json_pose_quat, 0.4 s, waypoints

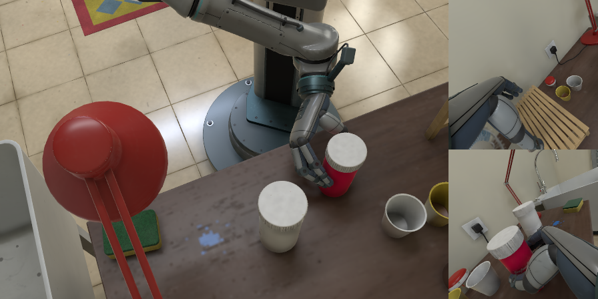R 508 241 71, 50 76 -42, 84 -55 0, 49, tips 15 12 123, 21 76 123, 4 77 123, -12 76 119, -28 70 107. L 364 476 304, 0 0 -100, -89 -45 0, 93, tips 15 10 122, 21 -103 119, 4 -105 123, -13 -106 119, -28 -102 98. Camera 871 211 782, -42 -21 -88, -33 94 -6
{"right": {"position": [0.508, 0.241, 0.071], "rotation": [0.256, -0.740, -0.401, -0.475], "gripper": 0.049, "thumb": [0.015, 0.012, 0.123], "index": [0.021, 0.076, 0.123], "middle": [0.004, 0.077, 0.123], "ring": [-0.012, 0.076, 0.119], "little": [-0.028, 0.070, 0.107]}, "left": {"position": [0.364, 0.476, 0.304], "rotation": [0.000, -0.852, 0.523, 0.000], "gripper": 0.093, "thumb": [0.015, 0.010, 0.122], "index": [0.021, -0.103, 0.119], "middle": [0.004, -0.105, 0.123], "ring": [-0.013, -0.106, 0.119], "little": [-0.028, -0.102, 0.098]}}

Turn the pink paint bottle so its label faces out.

{"right": {"position": [0.509, 0.239, 0.072], "rotation": [0.316, -0.681, -0.496, -0.436], "gripper": 0.035, "thumb": [0.015, 0.019, 0.121], "index": [0.021, 0.070, 0.122], "middle": [0.004, 0.073, 0.122], "ring": [-0.013, 0.076, 0.120]}}
